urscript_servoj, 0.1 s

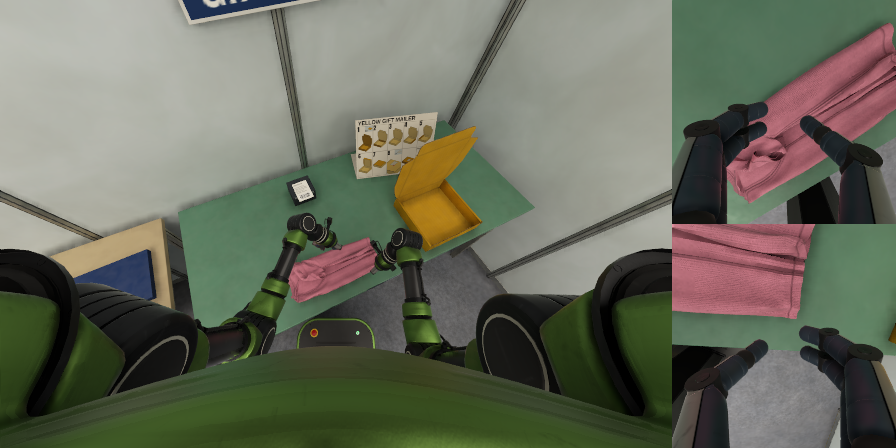R joints 1 -11 101 27 -105 52, 381 -189 101, 17 -8 -98, 61 -78 17, 32, tips 0 -25 145, 12 24 147, -12 24 147. L joints -17 -1 92 41 -83 84, 456 33 121, 16 -5 -99, -29 -96 1, 33, tips 0 25 146, 12 -24 146, -12 -25 147. Torso joints 806. Base. Head 0 62. Camera 97 0 993, 47 0 -88, 0 -100 0
servoj([0.0205, -0.1983, 1.7606, 0.4685, -1.8342, 0.9129]) # right
rq_move(191) # right
set_thumb([0.000, -0.025, 0.145]) # right
set_index([0.012, 0.024, 0.147]) # right
set_middle([-0.012, 0.024, 0.147]) # right
servoj([-0.2930, -0.0145, 1.6026, 0.7094, -1.4563, 1.4664]) # left
rq_move(188) # left
set_thumb([0.000, 0.025, 0.146]) # left
set_index([0.012, -0.024, 0.146]) # left
set_middle([-0.012, -0.025, 0.147]) # left
set_torso([0.806])
set_base([0.000, 0.000, 0.0000])
set_head([-0.0005, 1.0813])

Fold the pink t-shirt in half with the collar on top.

servoj([0.0561, -0.1674, 1.6945, 0.5388, -1.7801, 0.9822]) # right
rq_move(193) # right
set_thumb([0.000, -0.024, 0.145]) # right
set_index([0.012, 0.023, 0.147]) # right
set_middle([-0.012, 0.023, 0.147]) # right
servoj([-0.3745, 0.0755, 1.4596, 0.7170, -1.2814, 1.6806]) # left
rq_move(191) # left
set_middle([-0.012, -0.024, 0.147]) # left
